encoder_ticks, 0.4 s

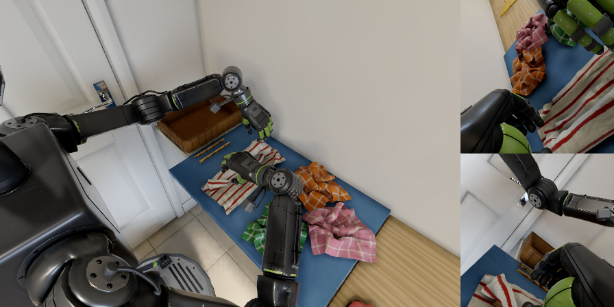R joints 39 35 -35 100 105 -69 -56, 431 -48 103, -2 51 -86, -3 86 51, 31, tips 15 24 124, 21 70 126, 4 69 125, -12 70 122, -28 71 109. L joints 73 9 -53 61 69 -80 -49, 610 15 120, 21 16 -96, -9 99 15, 30, tips 15 -25 124, 21 -69 125, 4 -70 125, -12 -70 122, -28 -71 109. Torso joints 366. Base. Camera 150 -405 669, 44 54 -72, 75 -66 -4
2488,2446,1646,3184,3247,1266,1417,31,15,24,124,21,70,126,4,69,125,-12,70,122,-28,71,109,2878,2155,1445,2740,2835,1134,1492,30,15,-25,124,21,-69,125,4,-70,125,-12,-70,122,-28,-71,109,366,0,0,2048

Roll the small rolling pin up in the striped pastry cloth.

2514,2448,1668,3153,3279,1236,1405,31,15,24,124,21,70,125,4,70,125,-13,69,121,-28,71,109,2861,2223,1506,2802,2883,1118,1528,30,15,-25,124,21,-70,125,4,-70,125,-12,-70,122,-28,-72,109,366,0,0,2048
